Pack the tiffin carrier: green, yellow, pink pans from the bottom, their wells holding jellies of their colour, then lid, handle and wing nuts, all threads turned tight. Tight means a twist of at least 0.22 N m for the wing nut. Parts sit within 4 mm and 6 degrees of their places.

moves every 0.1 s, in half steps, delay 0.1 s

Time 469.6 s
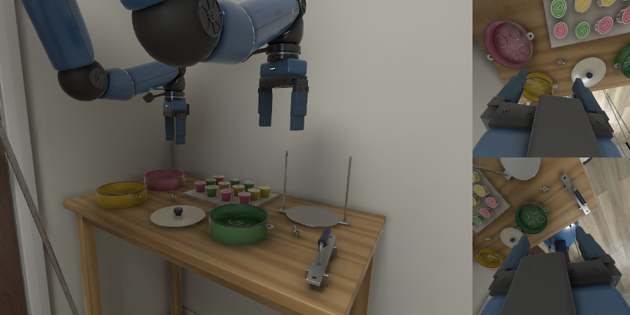C511 R523511399500600500551500414094e483476334 L450531482500600500551500414094e415487411

hold
B501500500
B505500500
R500500500 B511500500
B516500500
B520500500
B524500500
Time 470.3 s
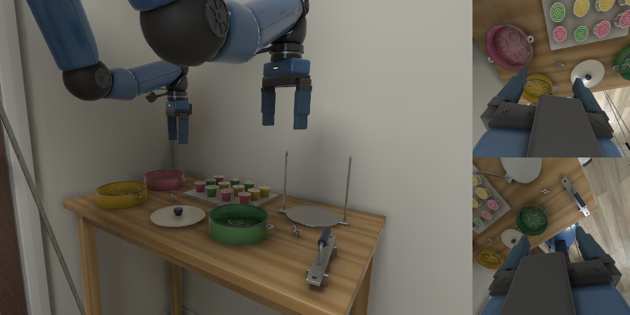C511 R526511401500600500551500414094e487476337 L453531484500600500551500414094e419487414

L503500501 B528500500
B530500500
B532500500
B533500500
B533501500
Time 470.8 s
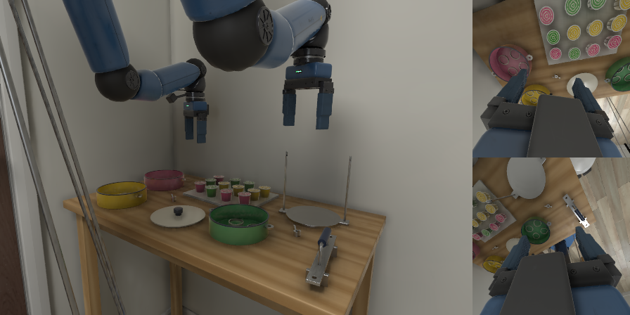C511 R540511409500600500551500414094e500476344 L467531492500600500551500414094e432487421

B533501500
B532500500
B530500501
B527500501
B524500500
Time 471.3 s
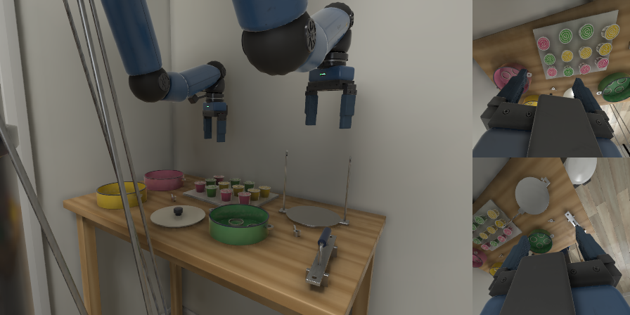C511 R555511419500600500551500414094e515476354 L482531502500600500551500414094e447487431

B520500499
B515500500
B510500500
B506500500
hold
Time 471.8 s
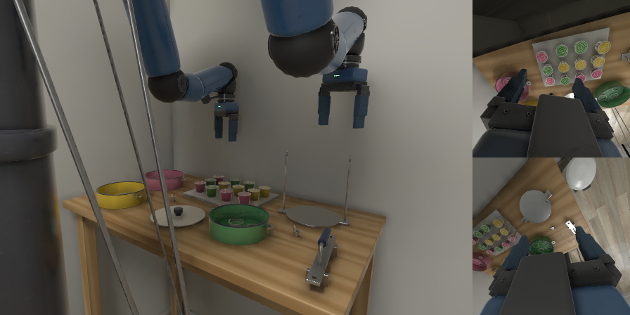C511 R564511424500600500551500414094e524476359 L491531507500600500551500414094e456487436

hold
hold
hold
hold
hold
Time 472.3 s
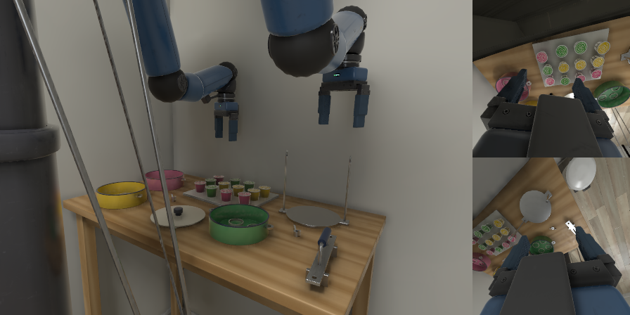C511 R564511424500600500551500414094e524476359 L491531507500600500551500414094e456487436

R509510482500500500460 L501504472500508500460
R517522460500500500460 L500508444500516500460
R526532437500500500460 L500512417500524500460
R532540423 L501514401500528500500
R534544417 L501516394500530500460
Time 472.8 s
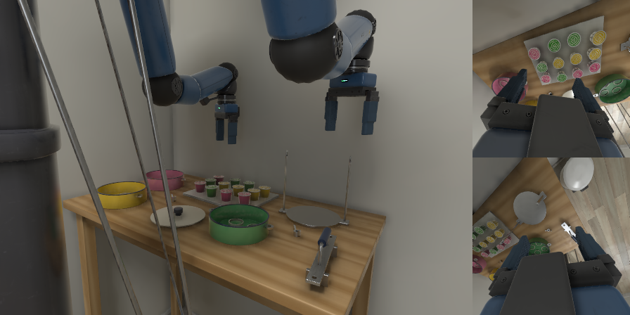C511 R568516417500600500551500414094e524480354 L491533496500600500541500409092e453489427

R535544419500500500471 L502516395500530500460
R537544423 L503516397500530500461
R535544424 L501518398497530499500
R535542424 L501518398497530499500
R532540427 L501518396500530500500
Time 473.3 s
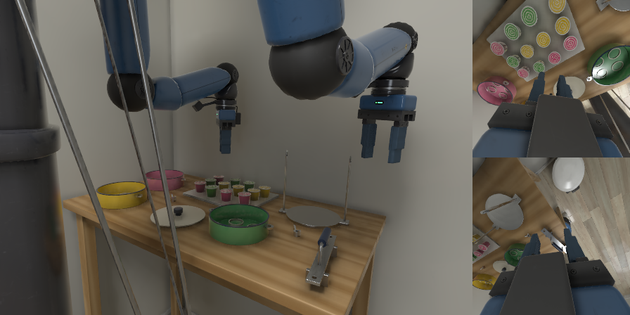C511 R578528395499600500551501414050e522485340 L492537467500600500514500401024e441492407

R525532440 L501516394500530500500
R518524457 L502516395499530498500
R510512479 L501518398497530499500
R502504495 L501518398498530501500
L503518397498530501500
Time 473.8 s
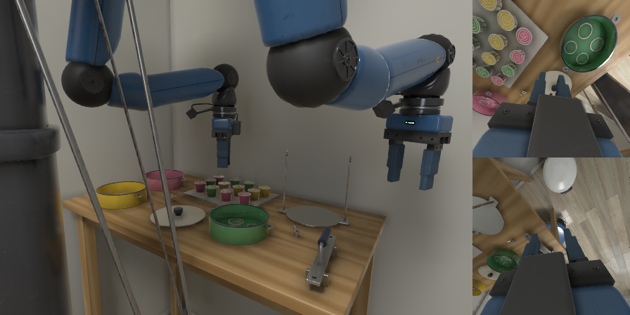C511 R584536381500600500551501414050e521487333 L492542438500600501485501401024e424489397

L503520397497530499500
R500498500 L504528399499530498500
L503538402499530498500
L503554415497530499500
L502570434498528501500
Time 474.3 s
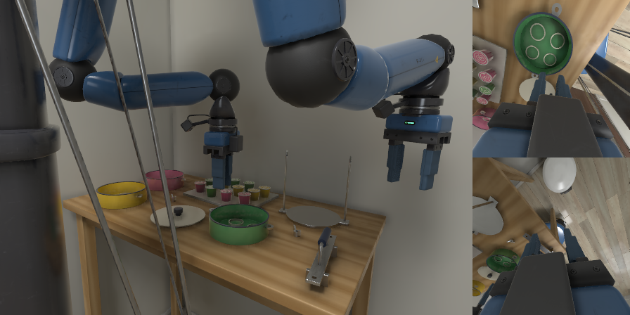C511 R584536381500600500551500414050e521487333 L492549411500600501457501410024e413487407

L502568461498520501500
L502554483497512499500
L503530496
hold
hold
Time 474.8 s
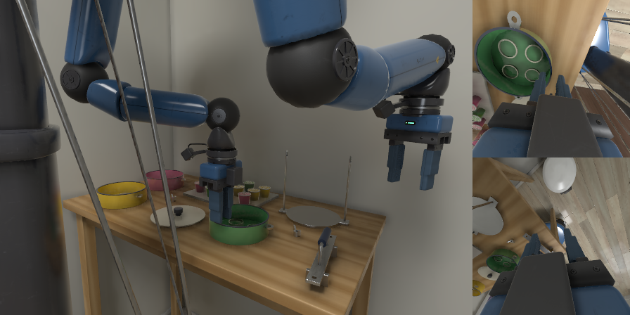C511 R584536381500600500551500414050e521487333 L493564401500600500443500418024e415488412

L499500498
hold
L499502503
L500508504500502500500
L500526504
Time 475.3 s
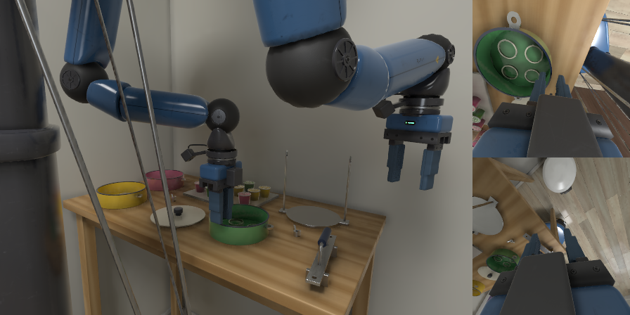C511 R584536381500600500551500414050e521487333 L493564401500600500443500418024e415488412

L501540502
L500538500
L502526499
L502514499
hold
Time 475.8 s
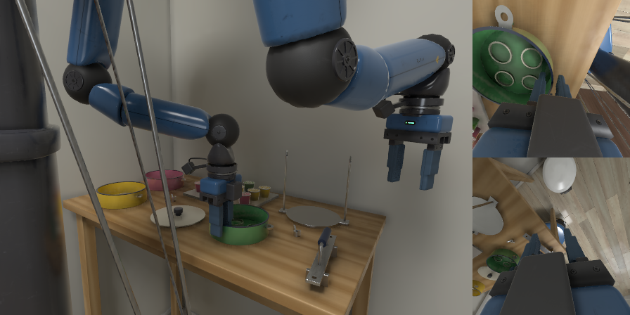C511 R584536381500600500551500414050e521487333 L493573402500600500442500418024e418489412

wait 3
L500500500500500500476
hold
L500498500
hold
hold
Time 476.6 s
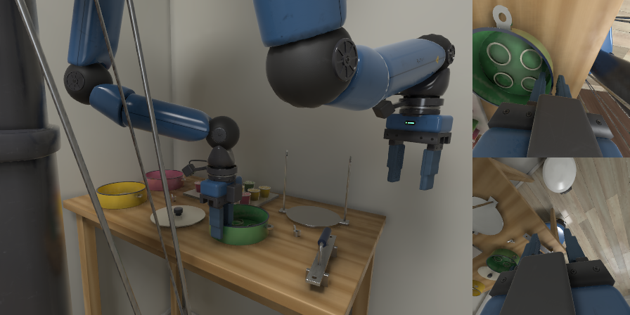C511 R584536381500600500551500414050e521487333 L493573402500600500442500418019e418489412

hold
L500500500
L501476502
L505448502500498500500
L520422503500496500500
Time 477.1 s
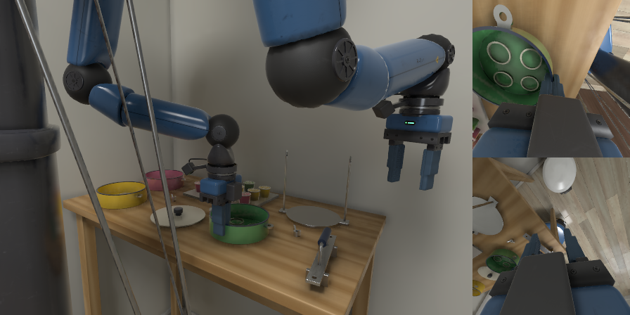C511 R584536381500600500551500414050e521488333 L493571402500600500442500418005e417488412

L537406506502496499500
L556406509502496499500
L572414513500494500500
L582424516500494500500
L588430518502496499500
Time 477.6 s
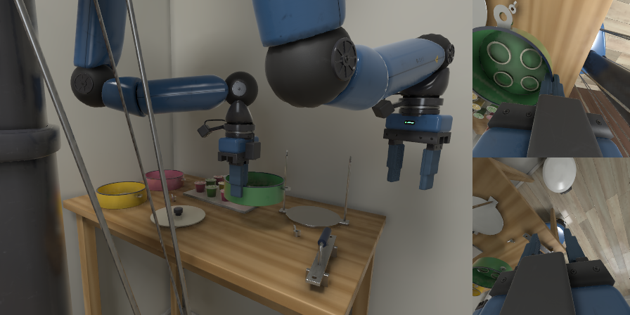C511 R584536381500600500551500414050e521487333 L504548404500600499446499416004e425490410

L591432519502496499500
L591434519501494497500
L589434520502494495500
L589436524502496495500
L586444537502496495500
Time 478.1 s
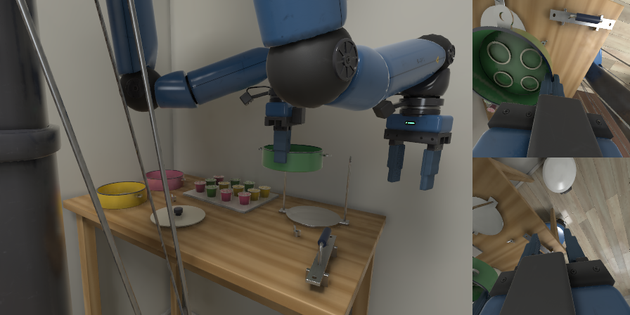C511 R584536381500600500551500414050e521487333 L529530409501600499450500413004e451492408

L580460551502494495500
L561498561501494497500
L538536561501496502500
L517556538502496504500
L503554514502498504500
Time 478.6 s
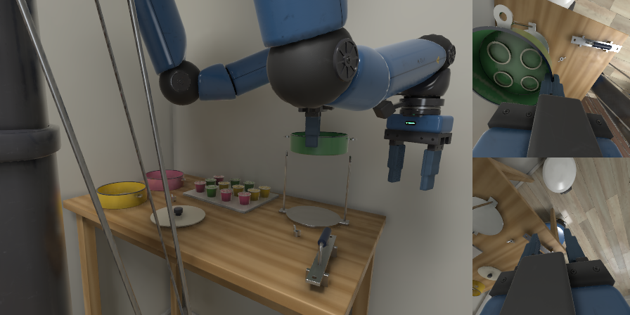C511 R584536381500600500551500414050e521487333 L548525423502600499454500411004e470488412

L496532502
hold
hold
L500498500
hold
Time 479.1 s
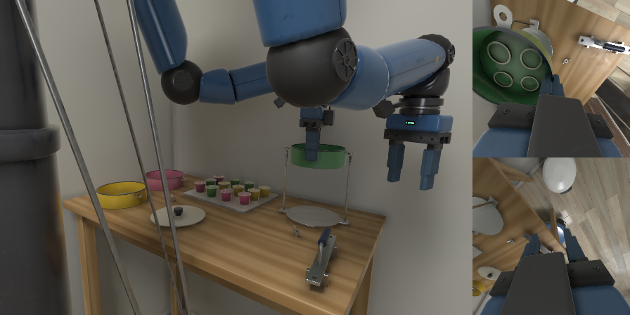C511 R584536381500600500551500414050e521487333 L548533425500600499455500411004e470488413

hold
L500502500503498501500
L501504497
L501510497502498499500
L500518500
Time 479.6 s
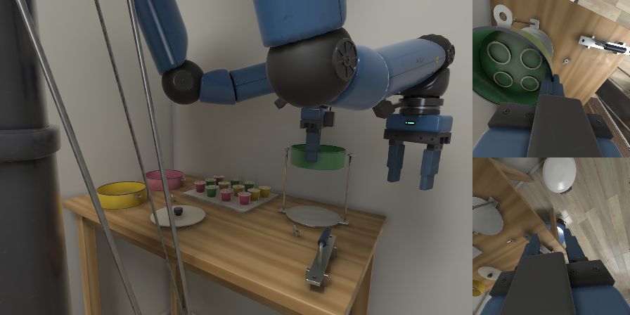C511 R584536381500600500551500414050e521487333 L548534425500600500456500410004e470488413

L498532501
L500544500
L498562501
L500574500
L500580500
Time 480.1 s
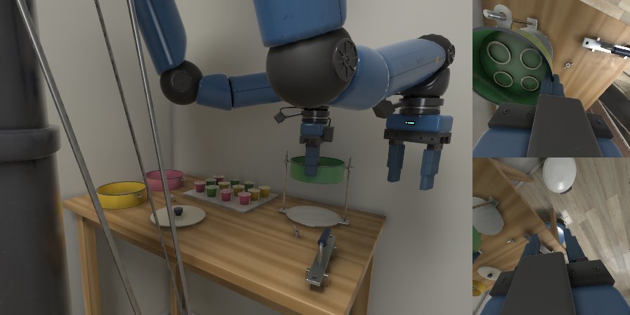C511 R584536381500600500551500414050e521487333 L548545425500600500456500410005e469488412

L500580500
L500580500
L500576500
L498552501
L500524500
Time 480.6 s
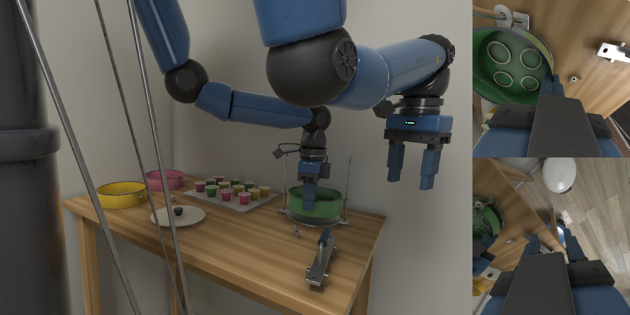C511 R584536381500600500551500414050e521487333 L548568425500600500456500410004e473487413

L500506500
hold
hold
hold
L500500500500500500540
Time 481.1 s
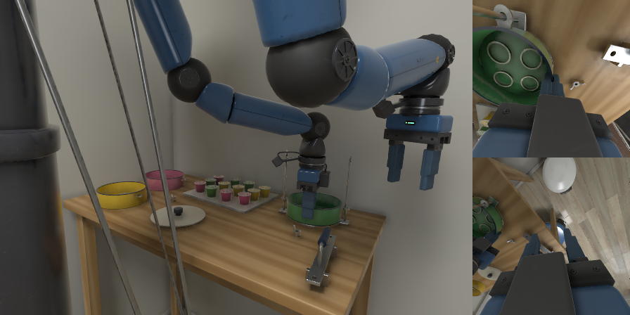C511 R584536381500600500551500414050e521487333 L548571425500600500456500410004e474486413

L498500501500500500540
L498500501500500500540
L500500500500500500540
L500500500500500500540
L500500500500500500532
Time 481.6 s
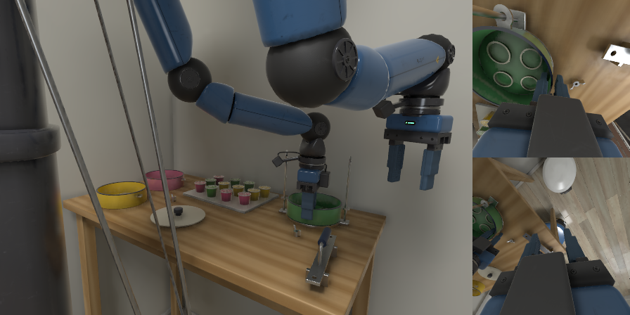C511 R584536381500600500551500414050e521487333 L548571425500600500456500410025e474486413

hold
hold
hold
hold
L500484500
L500460500
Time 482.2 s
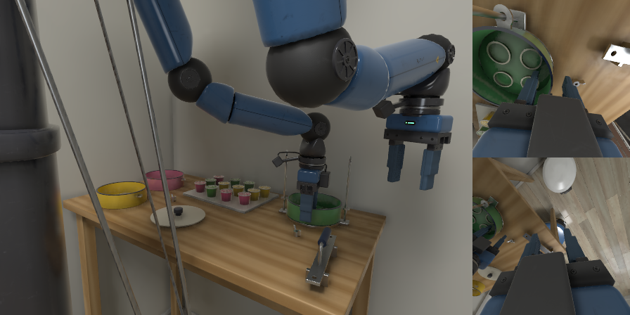C511 R584536381500600500551500414050e521487333 L548571425500600500456500410050e474486413

L487442500500502500500
L464436505500506500500
L436448511500508500500
L412472516500510500500
L406492531500510500500
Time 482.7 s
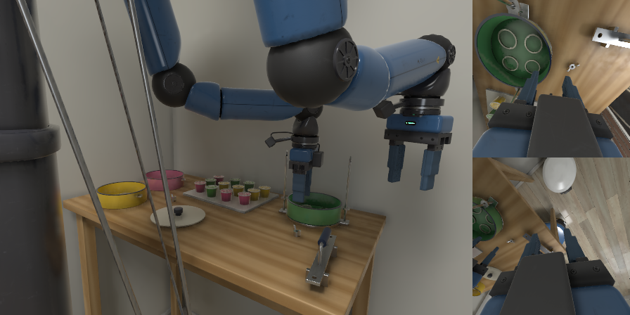C511 R584536381500600500551500414050e521487333 L541557426500600500453500412050e463490412

L415498553500510500500
L432500573500510500500
L454502589501510502500
L470502599501510502500
L482500604501510502500
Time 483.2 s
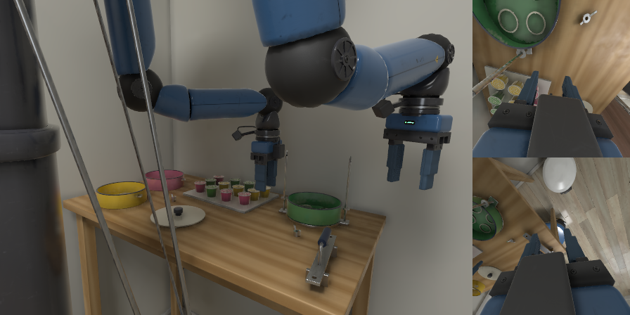C511 R584536381500600500551500414050e521487333 L521556442501600500445500417050e447492410

L484500605501510502500
L484500605501512502500
L484500605502512499500
L486500604502510499500
L486508604501510502500
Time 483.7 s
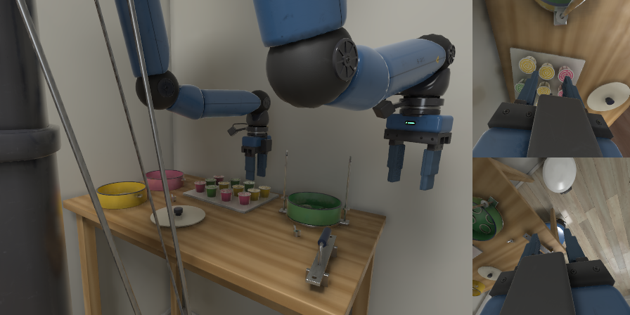C511 R584536381500600500551500414050e521487333 L516556470500600500437500423050e455491419

L485516602501510502500
L488526581502508499500
L494536546502506499500
L498532517
L498514505
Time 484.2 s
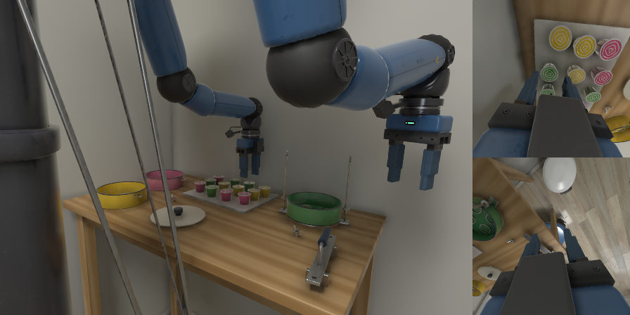C511 R584536381500600500551500414050e521487333 L513562493500600499430500428050e463486433

hold
hold
hold
L500520500
L500538500
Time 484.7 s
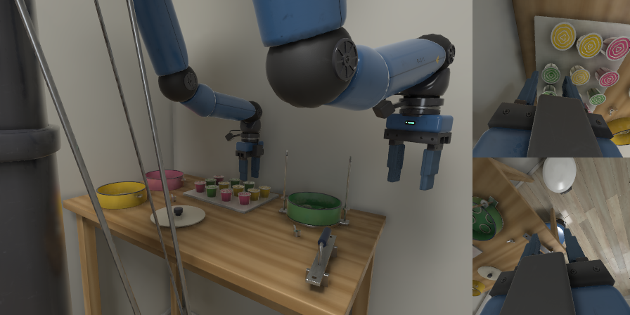C511 R584536380500600500551500414050e521487333 L513564493500600500430500428050e463486433

L500534500
L500520500
L499510498
hold
hold
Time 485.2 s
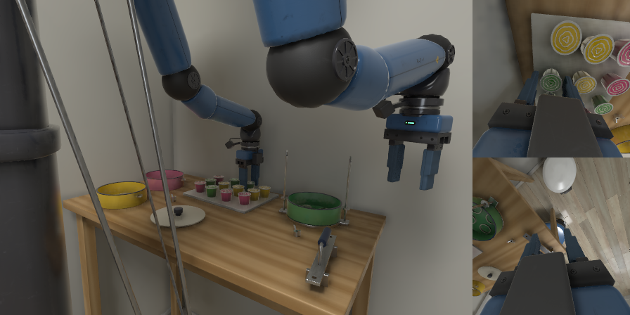C511 R584536381500600500551500414050e521487333 L513572493500600500430500428050e465485435

hold
hold
L500500500500500500497
hold
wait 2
L500498500500500500497
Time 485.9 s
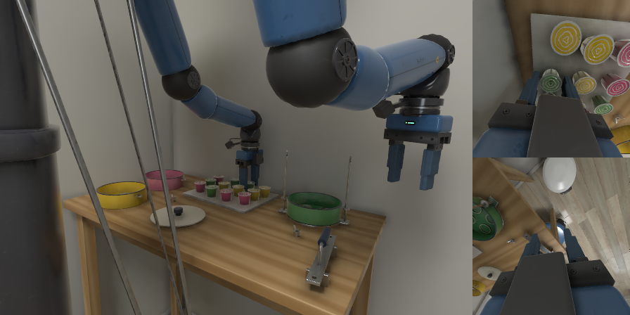C511 R584536381500600500551500414050e521487333 L513572493500600500430500428047e465485435

hold
L500500500500500500497
hold
L500500500500500500497
hold
L500486500
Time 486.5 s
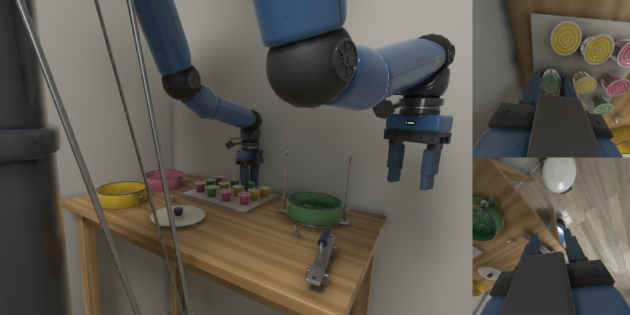C511 R584536381500600500551500414050e521487333 L513572493500600500430500428041e465485435

L499464498500502500500
L511442490500506500500
L527424479500510500500
L547426465500514500500
L565442451498516501500
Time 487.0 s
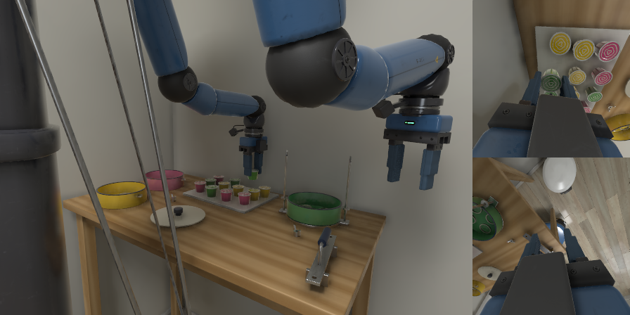C511 R584536381500600500551500414050e521487333 L517558490500600501426501432040e463486432

L578460442498514501500
L583472439500514500500
L579480435500516500500
L576484429500516500500
L568488422500514500500
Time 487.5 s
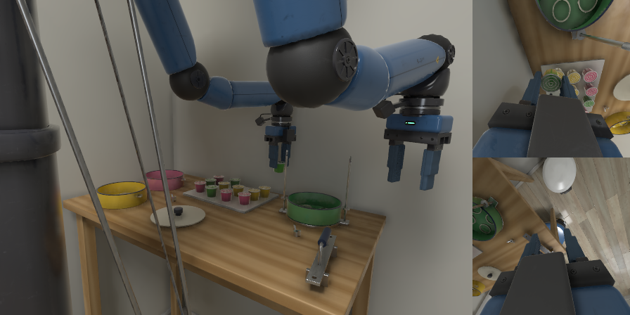C511 R584536381500600500551500414050e521487333 L538549473500600500417500444040e471485429

L560490415499514498500
L552494408497514499500
L545496405500514500500
L541506405500514500500
L537518407499516498500
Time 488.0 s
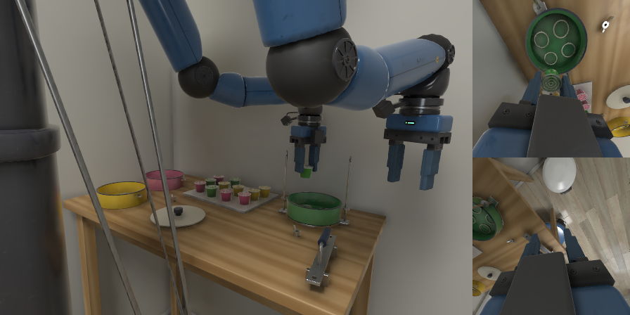C511 R584536381500600500551500414050e521487333 L553547449500600501410500456040e478484422

L531538416499516498500
L523564436500514500500
L516572460498510501500
L507564483497506499500
L501542497499504498500
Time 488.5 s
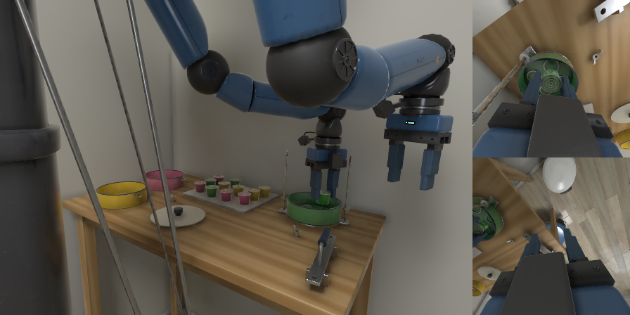C511 R584536380500600500551500414050e521487333 L560561431499600500406499467040e484482417

L498518501
hold
hold
hold
hold
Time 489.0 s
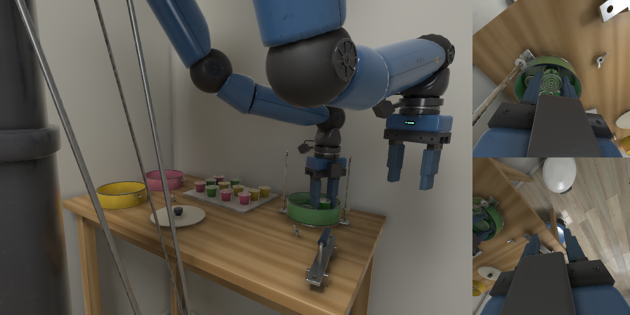C511 R584536381500600500551500414050e521487333 L560565431500600500405500468040e485481417

hold
L500514500
L500528500
L500528500
L500520500
L500508500
